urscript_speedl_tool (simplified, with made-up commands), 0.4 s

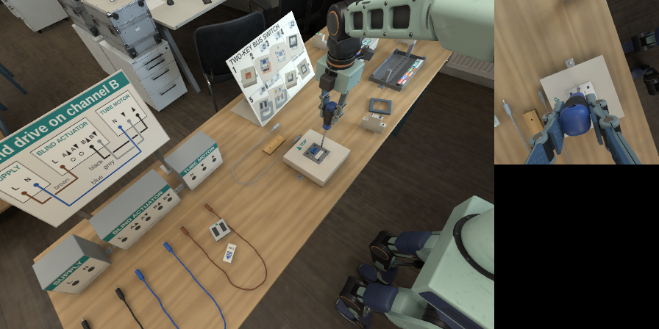R 193 526 519, 5 100 5, 65 0 -76, 31. Base. Camera 743, -10 83 55, 99 12 0

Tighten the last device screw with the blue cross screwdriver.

speedl(in_tool([-0.002, -0.001, -0.005, -0.17, 0.01, 2.08]), a=5)
rq_move(208)
set_base([0.000, 0.000, 0.000])
